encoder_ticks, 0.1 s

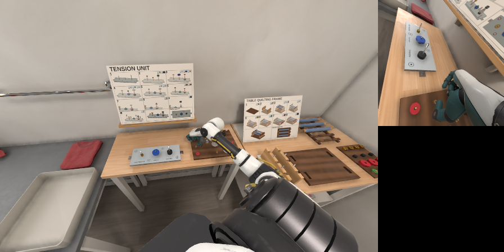R joints 4 43 100 55 -65 -17, 462 -403 853, 0 1 -100, 92 38 0, 19, tips 16 23 106, 17 71 106, 6 44 72, -10 40 65, -21 40 58. Torso joints 375. Base. Head -37 41. Camera 69 -56 1483, 59 -45 -67, -60 -80 1
2098,2543,3185,2669,1312,1856,19,16,23,106,17,71,106,6,44,72,-10,40,65,-21,40,58,375,0,0,2048,1630,2517

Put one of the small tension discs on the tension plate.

2024,2667,3157,2805,1413,1817,21,16,21,106,17,71,106,6,44,75,-10,41,66,-21,39,59,375,0,0,2048,1630,2517
